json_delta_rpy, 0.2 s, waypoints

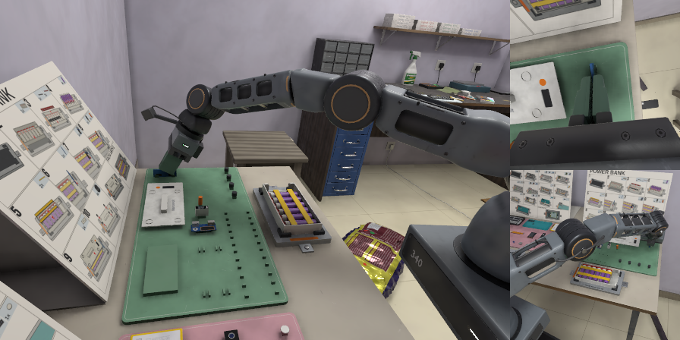R 688 -333 834, 48 7 -87, 15 -99 0, 1. Base. Camera 555 385 1192, -10 -89 -44, -99 7 9

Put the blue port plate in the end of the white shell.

{"arm": {"position": {"x": -1.4, "y": 0.2, "z": 13.9}, "grip": 0.00}, "base": {"forward": 0.1, "left": 0.0, "turn_left": 0.0}}
